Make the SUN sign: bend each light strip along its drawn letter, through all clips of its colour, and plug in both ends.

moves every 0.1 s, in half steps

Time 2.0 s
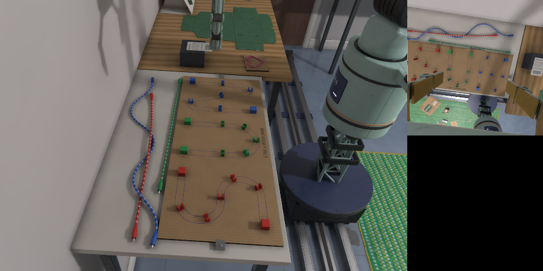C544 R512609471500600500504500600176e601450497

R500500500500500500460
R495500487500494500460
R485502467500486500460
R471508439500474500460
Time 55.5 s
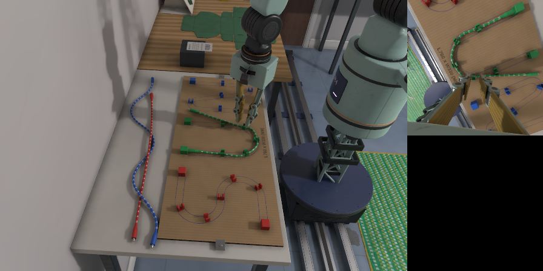C544 R542678457500600500418500557026e569479470

R456496520500572500497
R451498522500580500497
R450498520500580500500
R450498520501580502500
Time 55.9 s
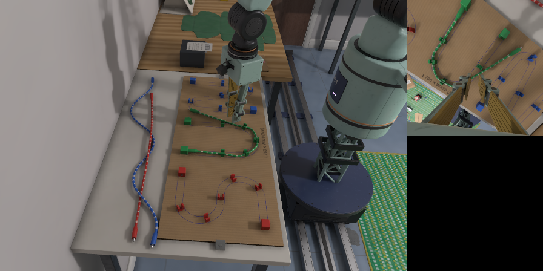C544 R532677461501600500463500593023e565480475

R451498522501580502500
R451502522501582502500
R454504521501578502500
R461504516501564502500
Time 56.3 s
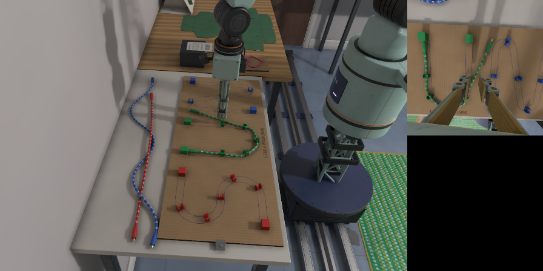C544 R522677466501600500520500598023e561482480

R473504513501546502500
R485504506501524502500
R494502502501508502500
hold
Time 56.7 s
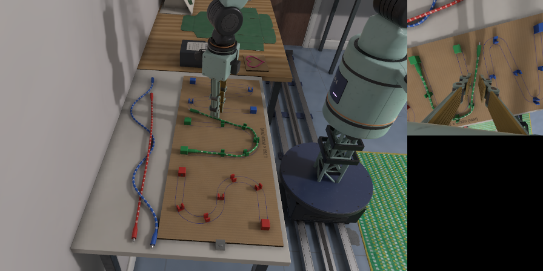C544 R518678467501600500541500591023e559484481

hold
R500516500501502502500
R498530501
R498536501500502500500
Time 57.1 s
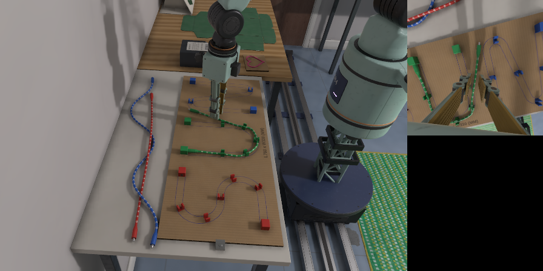C544 R518681467500600500542500591023e558486480

R501526502
R500516500
R500508500500500500477
hold
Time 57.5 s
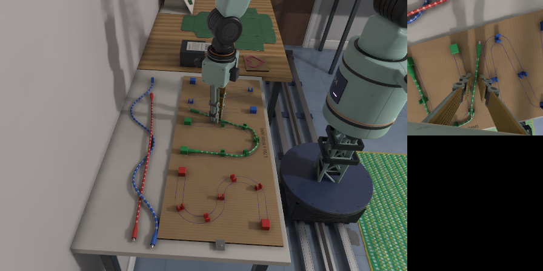C544 R518685468500600500542500591023e555489480

hold
hold
hold
hold
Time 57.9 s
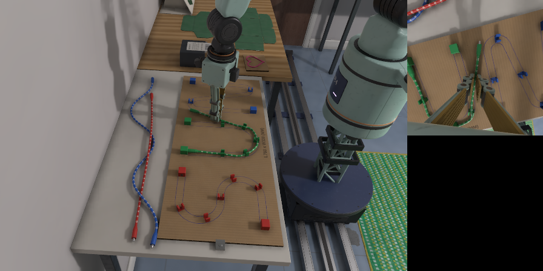C544 R518685468500600500542500591006e555489480

R500496500
R502484499
R503470497500498500500
R503474490500488500500
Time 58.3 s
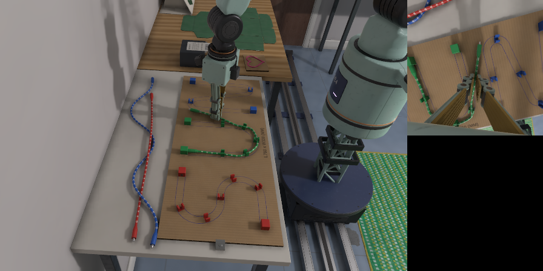C544 R518683467500600500542500591006e557486480

R500488483500476500500
R496500474500462500500
R495500467500452500500
R496500469500456500500
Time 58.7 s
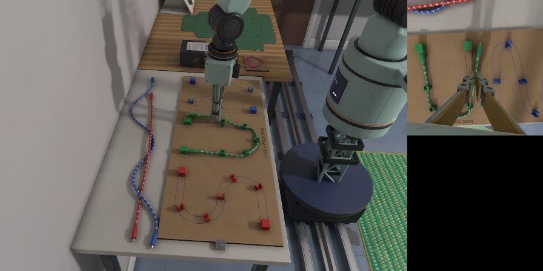C544 R518680463500600500518500598006e559486477

R497502477500468500500
R500508489498484501500
R502514495498494501500
R502520499
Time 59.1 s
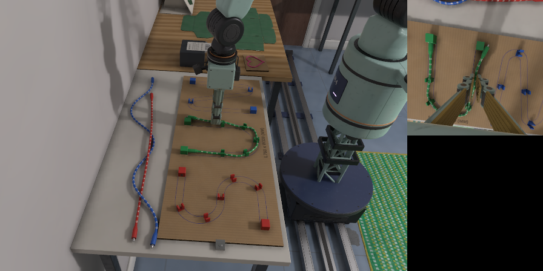C544 R517682459500600500503500600006e558488475

R502520499
R501514502500502500500
R503506501
R504500500500502500500
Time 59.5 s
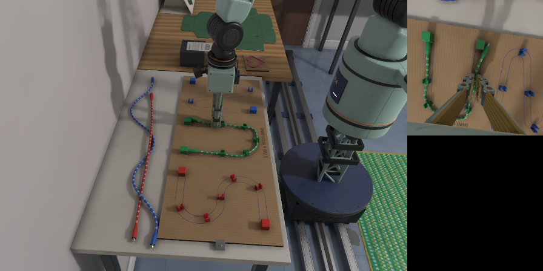C544 R518685460500600500504500600006e556490474

hold
hold
hold
hold
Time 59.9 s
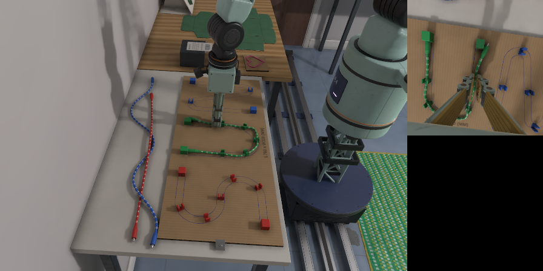C544 R518685460500600500504500600006e557490474

R499500503500520500500
R500500504500540500500
R500498506500548500500
R502500506500548500500
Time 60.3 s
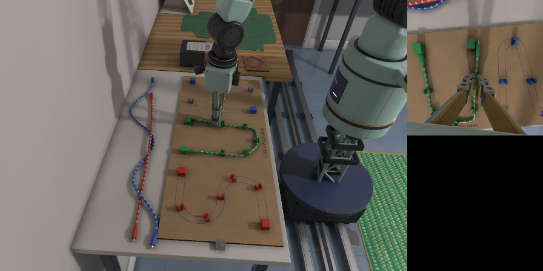C544 R518685460500600500526500597006e556489475

R502500506500548500500
R502500506500544500514
R503500503500530500500
hold
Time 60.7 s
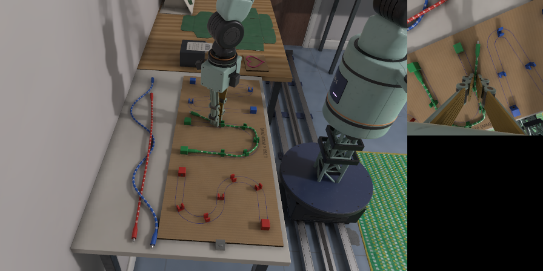C544 R518685461499600500554500584016e556489475

hold
R504498500
R504480498501498497503
R503462501501500497508
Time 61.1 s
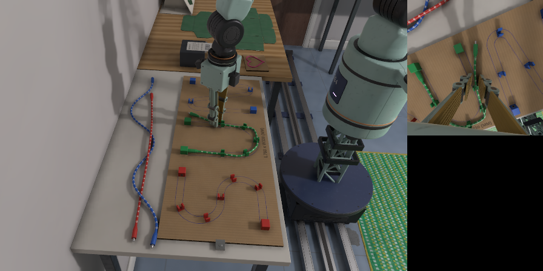C544 R518683461500600500554499584026e557488476

R486458508499504498500
R463474520498508501500
R432490534500514500500
R418492542500518500500
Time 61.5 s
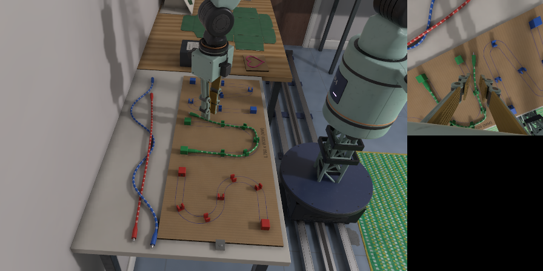C544 R509677466500600500560500580028e558486480

R423498538500518500500
R443506530500512500500
R470504517501506502500
R490502506502502504500
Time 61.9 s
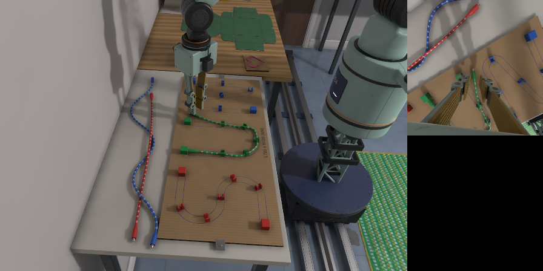C544 R499678471502600499566499575028e553490486

hold
hold
R501500497501492502500
R500500496500484500500
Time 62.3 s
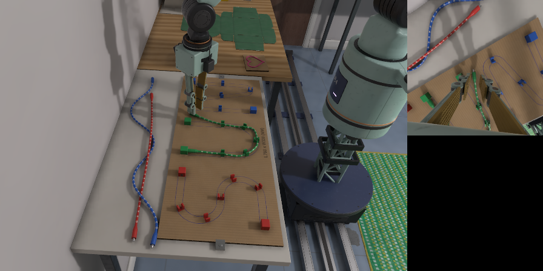C544 R499678471500600500565500576028e553489486

R500504496500476500500
R500506496500470500500
R502506495500472500500
R502506495500480500500
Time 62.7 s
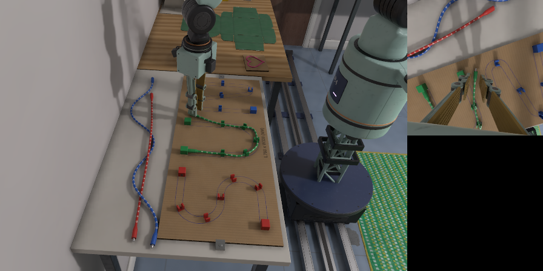C544 R499679470500600500549500587028e553490485

R501516497500490500500
R500524500500496500500
R498528501
R500522500
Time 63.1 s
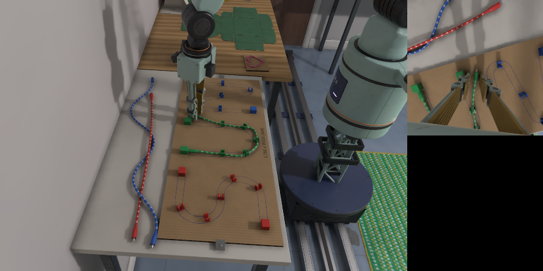C544 R499683470500600500545500589028e550493484

R500512500
hold
R500512500502500499472
hold
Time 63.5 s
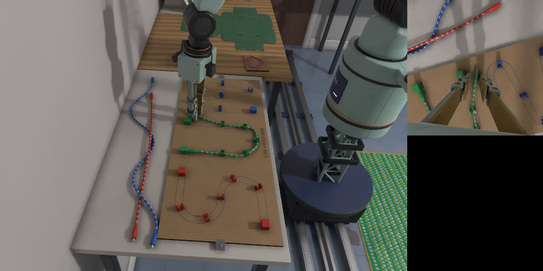C544 R499683470499600499545501589028e550493485

hold
hold
hold
hold
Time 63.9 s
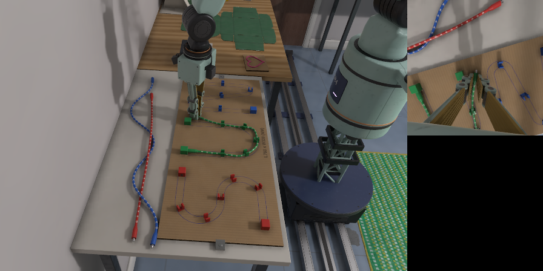C544 R499685470500600500545500589011e549494484

R504500500500498500500
R508496499500496500500
R515496494500488500500
R518496486500476500500
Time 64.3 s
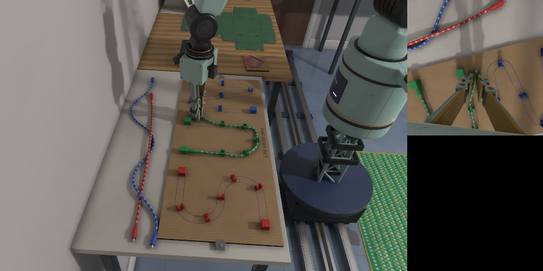C544 R500684469500600500542500591011e550493484

R520500479500466500500
R514500475499466498500
R510500472501468497500
R507500469499470498500
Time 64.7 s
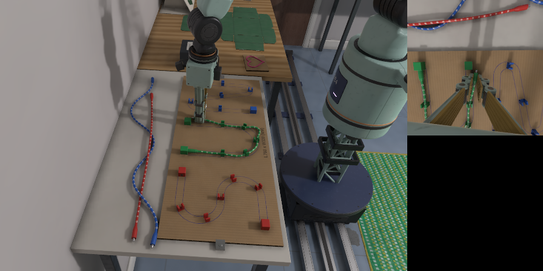C544 R504684464500600500516500599011e552493480

R504500472500474500500
R501500480500482500500
R501500487499488498500
hold
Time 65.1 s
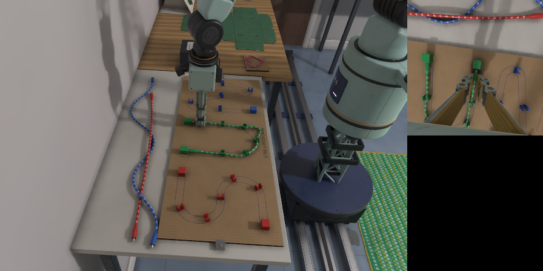C544 R504684460500600501504499600011e552493477

hold
hold
R496500500
R489500500
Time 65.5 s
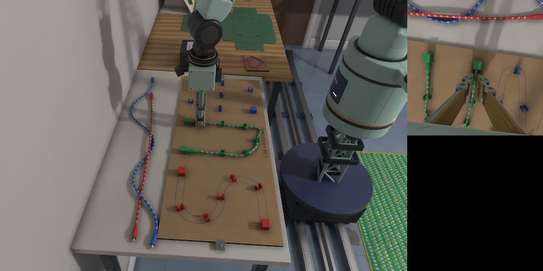C544 R503684460500600500504500600011e552493477

R486500502
R486500502
R483500500499500503500
R480502499
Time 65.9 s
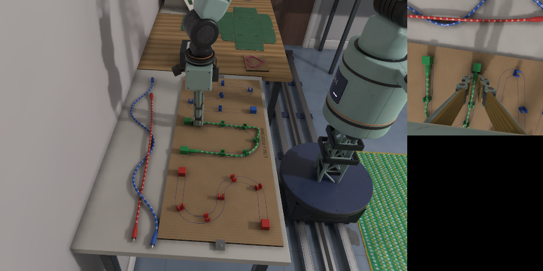C544 R502684460501600500504500600011e551494477

R478502500
R476502499
hold
hold
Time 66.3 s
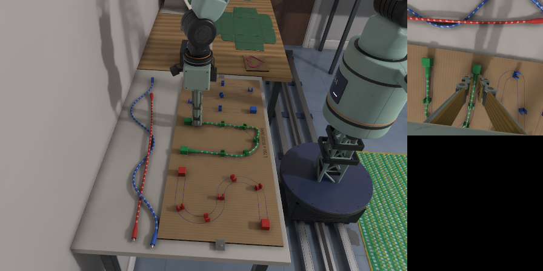C544 R501684460502600500504500600011e551495478

R493502499
R500500500
R502500499
R502500499
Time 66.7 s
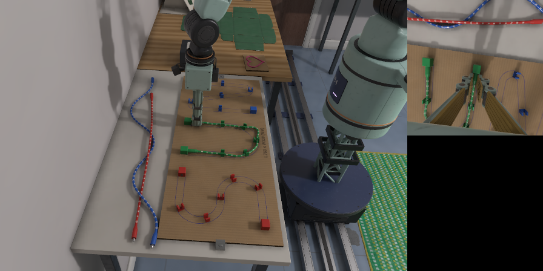C544 R501684460500600500504500600011e551494478

hold
hold
R502500499500500500512
hold
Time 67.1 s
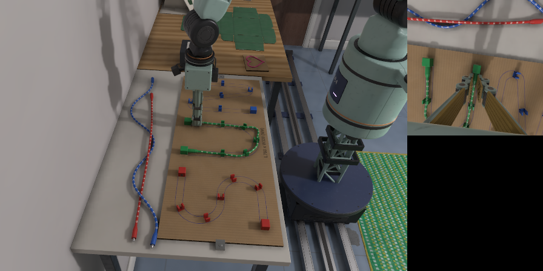C544 R501684460500600500504500600011e551494477

hold
hold
hold
hold
R500490500
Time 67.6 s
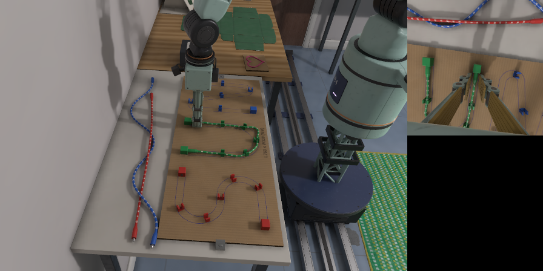C544 R501684460500600500504500600024e551494477

R500474500
R496462491500504500500
R489460474500510500500
R480462446500516500500
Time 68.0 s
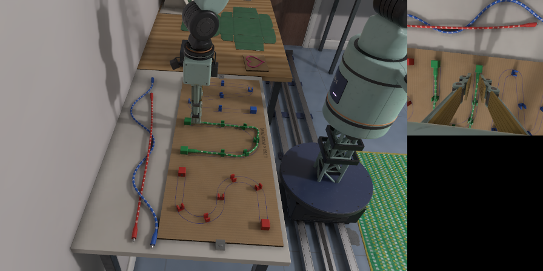C544 R500676457500600500509500600024e555490477

R471462419500524500500
R463466398500528500500
R462472390500530500500
R461480388500530500500
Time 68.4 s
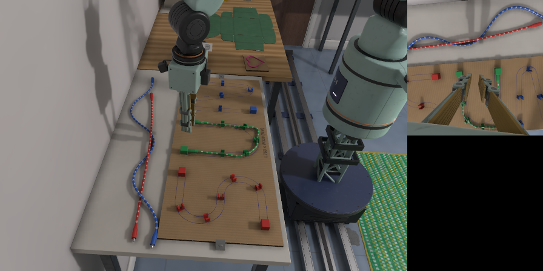C544 R492670436500600501529499596024e558491467

R461486388498530501500
R458492387498528501500
R460498387496528502500
R460502385496530502500
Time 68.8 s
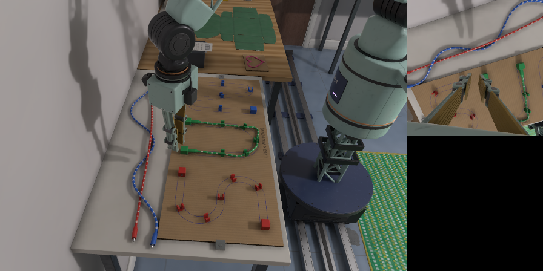C544 R485668416501600502546498589024e557499455

R460506387497530503500
R458510387497530503500
R458516387497530503500
R459524389495528504500
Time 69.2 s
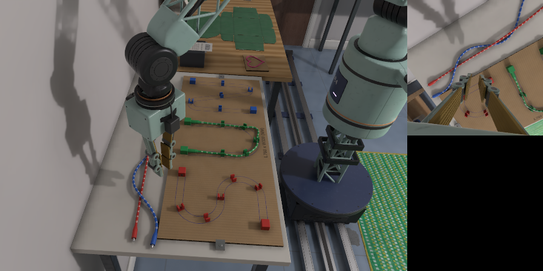C544 R477669393501600502564498577024e554513442

R460532391495528504500
R466538406495526504500
R473540429497522503500
R485532458497514503500
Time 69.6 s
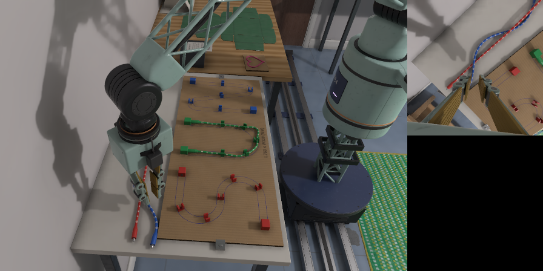C544 R470676373502600502577497563024e551531431

hold
R497504499
hold
hold
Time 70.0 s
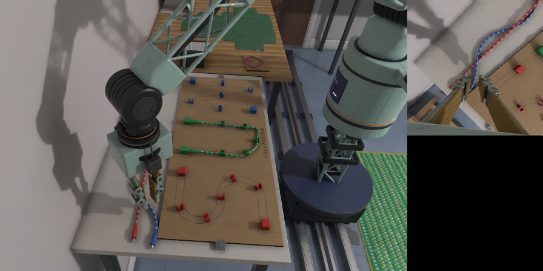C544 R469678371500600501579499561024e551532430

hold
R500518500498502501495
R501534497498504501500
R501542497500504500500
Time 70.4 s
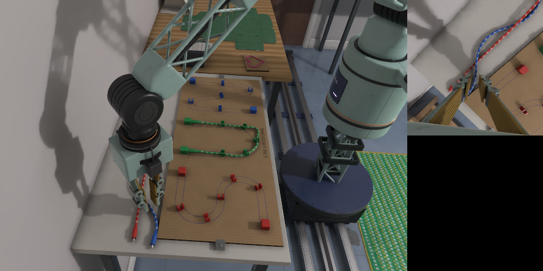C544 R469681371500600500580500560023e550534430

R502532499
R500518500
hold
hold
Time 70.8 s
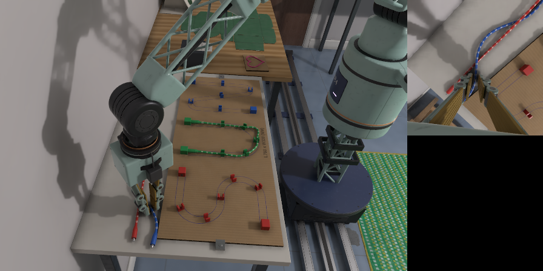C544 R470686371500600500580500560019e550537429

R500500500500500500482
hold
hold
hold
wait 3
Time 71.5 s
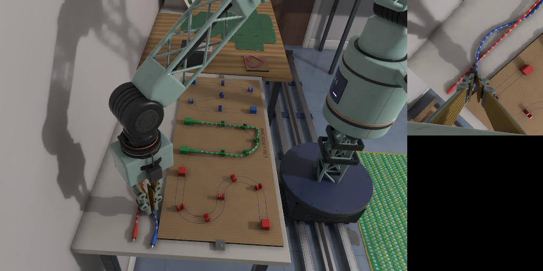C544 R470686371500600500580500560007e550537429

hold
hold
hold
R500498500
R500484500
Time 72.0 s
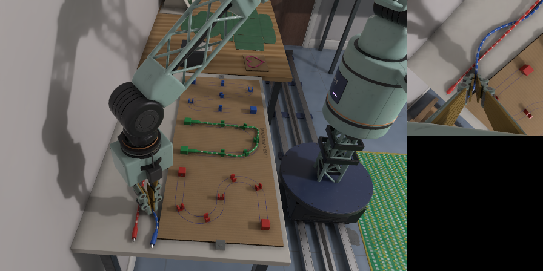C544 R470685371500600500580500560006e550537429

R500468500
R492454501500504500500
R482452503500510500500
R464460506499522498500
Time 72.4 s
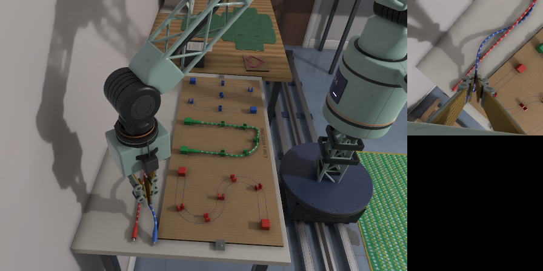C544 R467676371500600500583500556006e551533430

R445472509499530498500
R433492510499536498500
R430514509500538500500
R437534509501536502500
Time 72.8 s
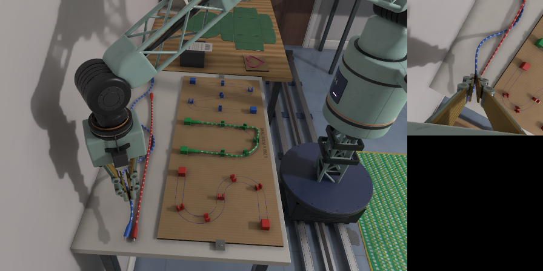C544 R454675373502600501595498533006e544543433

R449546508500528504500
R469548504500518504500
R486542502
R494534500499502503500
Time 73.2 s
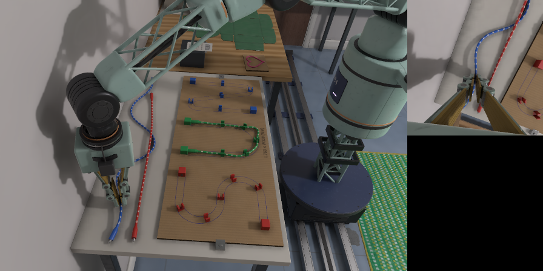C544 R449683374501600501598499522006e540555433

R497524499
R500510500
R500504500
hold
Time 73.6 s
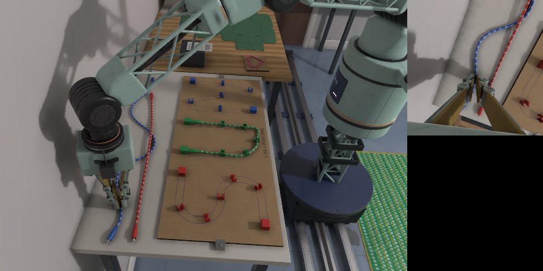C544 R448686374500600500598500522006e540556433

hold
hold
hold
R500502500500500500514
hold
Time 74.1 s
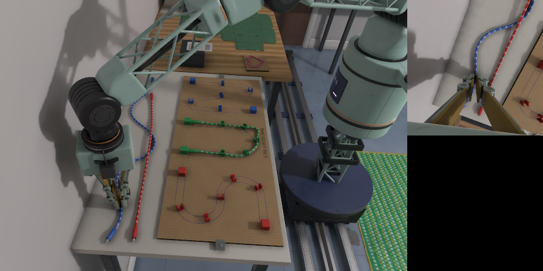C544 R448686374500600500597500522006e539556433

hold
hold
hold
hold
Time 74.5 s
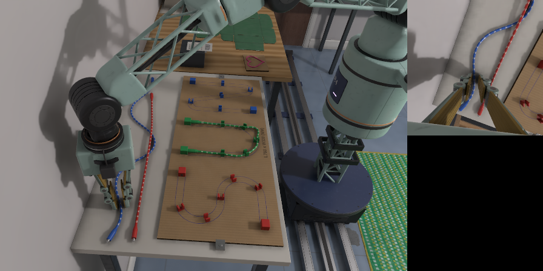C544 R448686374500600500598500522020e540556433

R500496500500500500503
R500474500
R502450495500502500505
R513450479500506500500
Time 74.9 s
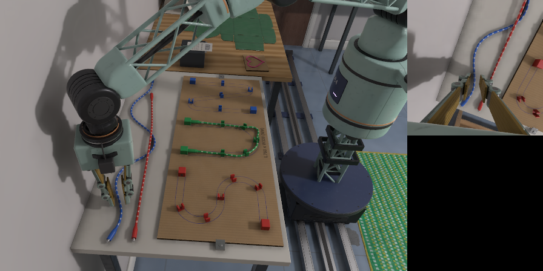C544 R448681374500600500598500522028e540553433

R528472458500512500500
R547492429502520499500
R559490411502524499500
R556498419500522500500
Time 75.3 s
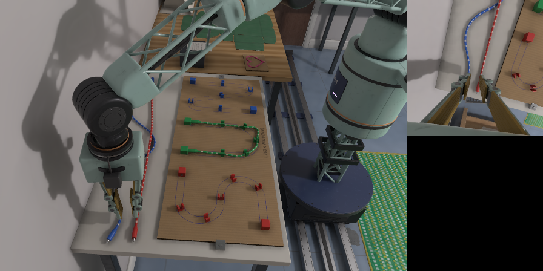C544 R458677359500600500600500507028e546551426

R541504442500516500500
R520506470500510500500
hold
R500502500
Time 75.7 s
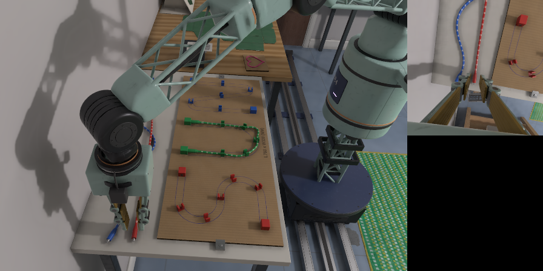C544 R462678353500600501600500501028e549552421

hold
hold
hold
R498514501
R497528499
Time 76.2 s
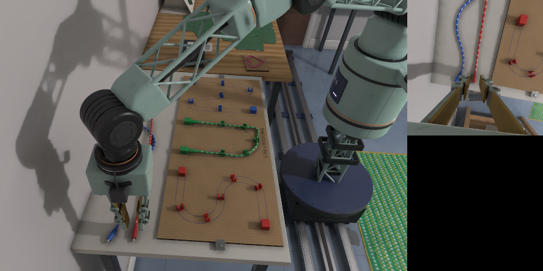C544 R462678353500600500600500501028e549552421

R497534499
R499528498
R499520498
R500520500
